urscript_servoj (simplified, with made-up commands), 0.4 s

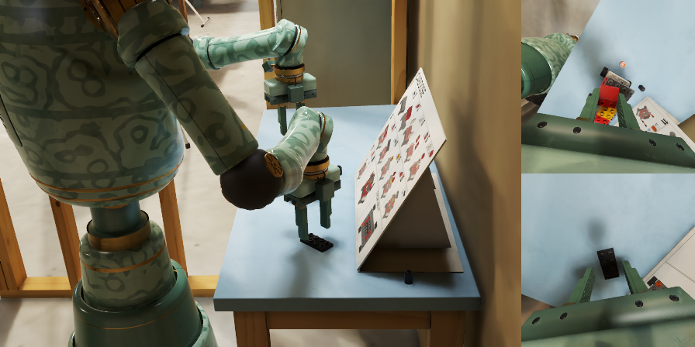R joints 24 31 -53 100 68 -106 -24, 356 -177 778, 0 0 -100, 96 30 0, 51. L joints 43 17 -52 90 86 -128 3, 445 102 880, -1 1 -100, 100 -7 -1, 31. Torso joints 399. Base. Camera -141 -1210 1440, 32 85 -42, 92 -39 -8
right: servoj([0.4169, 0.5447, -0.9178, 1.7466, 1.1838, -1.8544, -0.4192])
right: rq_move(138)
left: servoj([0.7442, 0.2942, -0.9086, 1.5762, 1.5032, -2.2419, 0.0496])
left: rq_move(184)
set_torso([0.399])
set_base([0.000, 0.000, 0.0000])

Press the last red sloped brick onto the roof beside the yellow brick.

right: servoj([0.4172, 0.5455, -0.9171, 1.7473, 1.1850, -1.8547, -0.4193])
left: servoj([0.7767, 0.2382, -0.9209, 1.4488, 1.4292, -2.1529, -0.3315])
left: rq_move(255)
